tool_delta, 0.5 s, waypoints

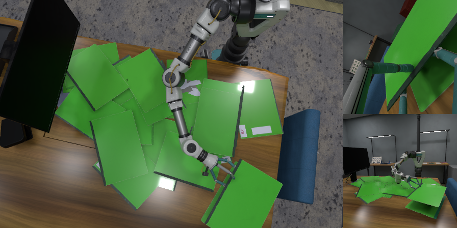R 337 1301 -5, 82 21 -53, -18 98 11, 65, tips 0 24 184, 35 32 199, -34 30 200. Base. Camera 1418, 1 97 25, 100 -1 0

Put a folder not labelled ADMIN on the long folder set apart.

R508564509491502499499t500515489i499488500m501489500 B500500500
